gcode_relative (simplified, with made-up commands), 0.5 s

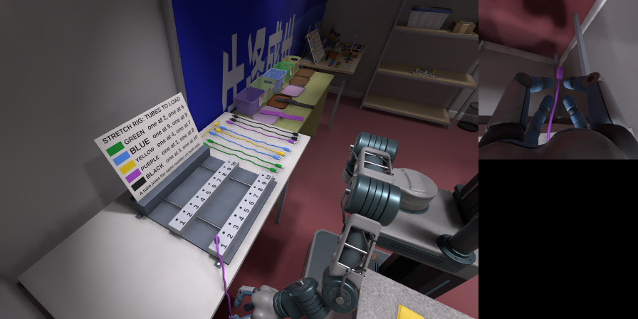R 450 522 710, 59 18 -79, 32 84 44, 34, tips 0 -26 158, 27 0 158, 0 27 157, -26 0 158. Base. Camera 384 711 1515, 31 -69 -66, -91 -42 1

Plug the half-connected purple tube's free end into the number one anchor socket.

G91 G1 X8.3 Y3.9 Z-12.1 A0.0 B0.0 C0.0 S33.9
